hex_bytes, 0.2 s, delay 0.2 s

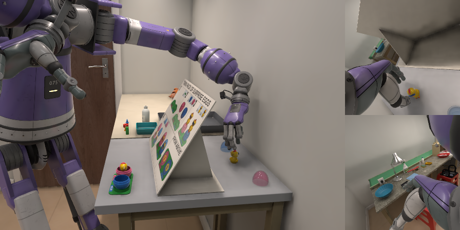R -187 79 361, 54 67 -50, -68 0 -73, 96, tips 15 -12 123, 21 106 124, 4 106 125, -13 107 122. L 220 335 843, 17 98 -12, 54 0 84, 45, tips 15 -17 124, 24 -77 126, 6 -77 125, -10 -40 66. Base. Camera 408, 0 27 96, 100 -1 0

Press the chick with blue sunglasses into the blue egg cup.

80080080080080080000080080080080080080080080080080080080080A8018318008017F286F800800800800800800800800800800800800800800800
